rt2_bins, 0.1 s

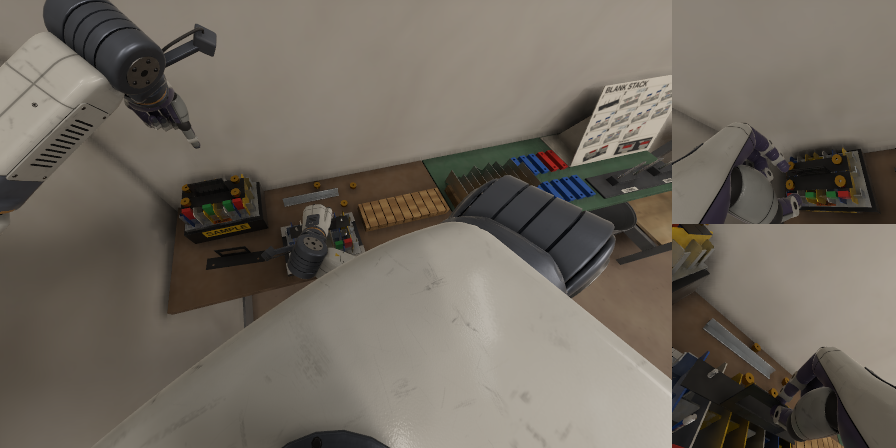R 394 -202 137, 14 -35 -92, 82 -48 31, 0, tips 15 40 124, 17 52 125, 7 45 62, -10 43 56, -22 42 51. L 586 -36 418, 0 0 -100, -100 -2 0, 15, tips 15 -26 124, 15 -68 126, 7 -44 74, -10 -40 66, -22 -39 59. Base. Head -38 61. Camera 102 -39 732, 38 -30 -87, -61 -79 0

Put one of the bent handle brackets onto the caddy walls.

0 129 129 128 128 128 128 255 128 128 128 128 128 128 128 128 128 128 128 128 128 128 128 128 128 128 128 128 128 214 128 128 128 128 128 128 128 128 128 128 128 128 128 128 128 128 128 128 128 128
